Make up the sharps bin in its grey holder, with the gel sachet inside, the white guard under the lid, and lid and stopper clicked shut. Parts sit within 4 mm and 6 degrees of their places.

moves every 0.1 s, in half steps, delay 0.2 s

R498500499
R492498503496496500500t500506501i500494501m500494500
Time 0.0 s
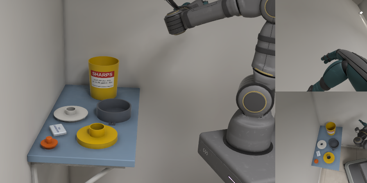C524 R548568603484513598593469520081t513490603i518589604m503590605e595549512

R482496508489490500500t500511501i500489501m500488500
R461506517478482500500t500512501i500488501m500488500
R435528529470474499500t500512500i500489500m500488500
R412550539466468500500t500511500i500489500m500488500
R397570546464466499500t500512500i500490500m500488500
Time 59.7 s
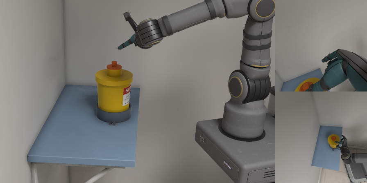C524 R498595565437554555565499576057t512492604i513588604m505536562e586550521

R500500500t500499500
hold
hold
hold
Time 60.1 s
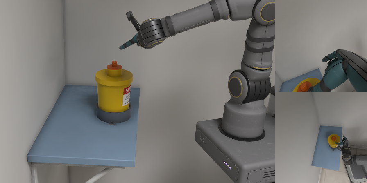C524 R499595564437555555565499576060t513490603i513588604m505537562e588551518

hold
hold
hold
hold
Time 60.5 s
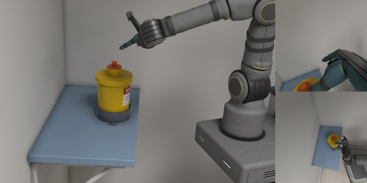C524 R499595564437555555565499576061t513489603i513588604m505537562e588551518

hold
hold
hold
hold
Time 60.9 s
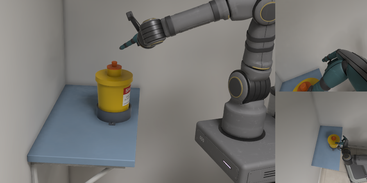C524 R499595564437555555565499576061t513489603i513588604m505537562e588551518

done
